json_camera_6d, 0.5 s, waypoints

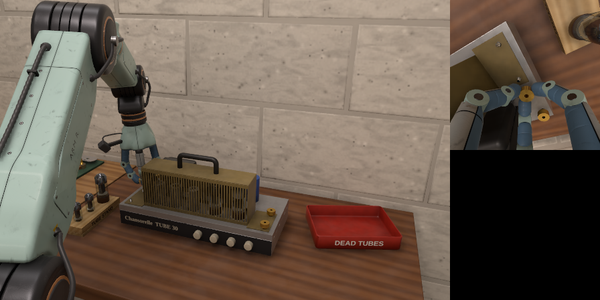R -209 73 1012, 8 94 35, -23 -32 92, 14, tips 0 -14 146, 16 9 147, -10 6 146. Base. Camera 1408, 0 -93 -37
{"arm": {"position": [-0.209, 0.073, 1.012], "rotation": [-0.971, 0.150, -0.186, -0.226, -0.321, 0.920], "gripper": 0.014, "thumb": [0.000, -0.014, 0.146], "index": [0.016, 0.009, 0.147], "middle": [-0.010, 0.006, 0.146]}, "base": [0.000, 0.000, 0.000]}

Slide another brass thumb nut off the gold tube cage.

{"arm": {"position": [-0.204, 0.082, 1.036], "rotation": [-0.971, 0.150, -0.187, -0.226, -0.321, 0.920], "gripper": 0.001, "thumb": [0.000, -0.003, 0.141], "index": [-0.001, -0.002, 0.137], "middle": [0.004, -0.001, 0.138]}, "base": [0.000, 0.000, 0.000]}
